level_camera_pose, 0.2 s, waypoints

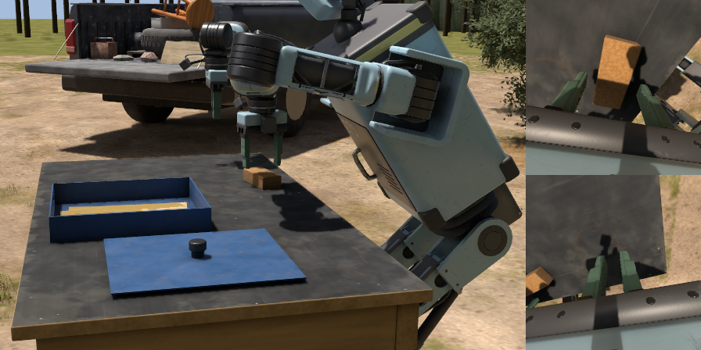R -123 287 1996, -1 100 -1, -17 0 99, 20. L 1 367 1751, 0 100 0, 89 0 45, 72. Base. Camera 1223, 0 22 97, 100 -1 0
R469572749499600499483500599020 L500592688500600500589500545072 B500500500

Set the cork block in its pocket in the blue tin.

L500597688
